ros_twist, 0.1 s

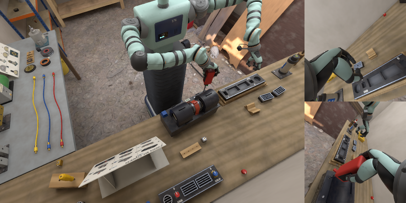R 419 95 283, 4 1 -100, 35 94 2, 36, tips 12 13 105, 17 61 105, 3 63 105. L 467 381 240, 0 0 -100, -99 -17 0, 9, tips 14 -24 91, 15 -55 91, 5 -37 62. Base. Camera 876 -418 992, -52 16 -84, 41 91 -8

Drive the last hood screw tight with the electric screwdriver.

right_twist: {linear: {x: 0.004, y: 0.002, z: -0.002}, angular: {x: 0.00, y: 0.00, z: 0.00}}
right_gripper: {position: 0.021}
right_thumb: {thumb_x: 0.000, thumb_y: 0.000, thumb_z: 0.000}
right_index: {index_x: 0.000, index_y: 0.000, index_z: 0.000}
right_middle: {middle_x: 0.000, middle_y: 0.000, middle_z: 0.000}
left_twist: {linear: {x: 0.004, y: 0.001, z: -0.003}, angular: {x: 0.00, y: 0.00, z: 0.00}}
left_gripper: {position: 0.009}
left_thumb: {thumb_x: 0.000, thumb_y: 0.000, thumb_z: 0.000}
left_index: {index_x: 0.000, index_y: 0.000, index_z: 0.000}
left_middle: {middle_x: 0.000, middle_y: 0.000, middle_z: 0.000}
cmd_vel: {linear: {x: 0.000, y: 0.000}, angular: {z: 0.00}}
